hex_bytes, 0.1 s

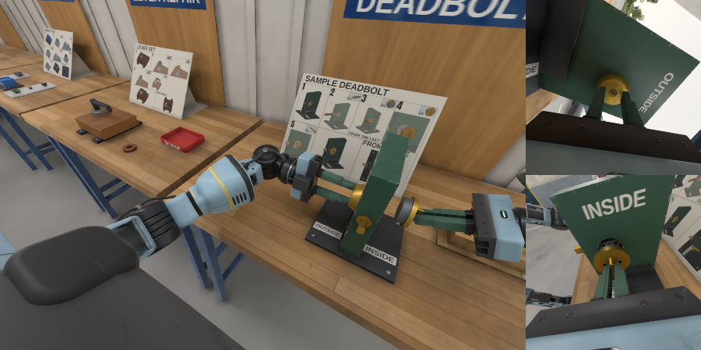R 313 342 271, -78 40 48, 53 0 85, 6. L 188 350 346, 85 0 -53, 12 -97 19, 28. Base. Camera 491, 0 65 76, 100 0 0

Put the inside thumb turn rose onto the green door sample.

7ED7F58337E67F780CFCC800800800800800800BE2800800800
